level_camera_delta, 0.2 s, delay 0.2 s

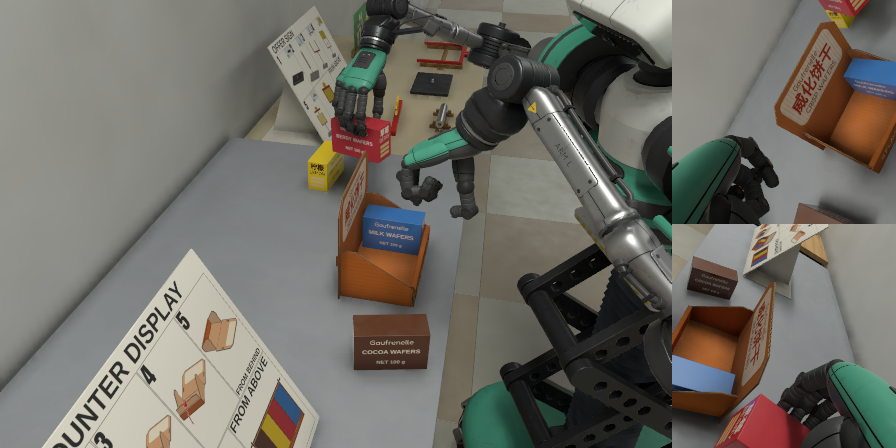R 58 481 1074, 5 100 -3, -56 0 -83, 40, tips 15 18 124, 21 74 125, 4 74 126, -12 73 122, -28 70 109. L 131 443 695, -3 99 -16, 77 -8 -63, 29, tips 16 -16 107, 16 -77 107, 6 -44 74, -10 -41 66, -21 -39 60. Base. Camera 683, 0 55 83, 100 1 0

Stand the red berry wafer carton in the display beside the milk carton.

R590501423499507499485t499520496i500489498m500494498r500497499l500499500 L500500500500500500499t500500499i499500500m500500500l500500500 B500500500
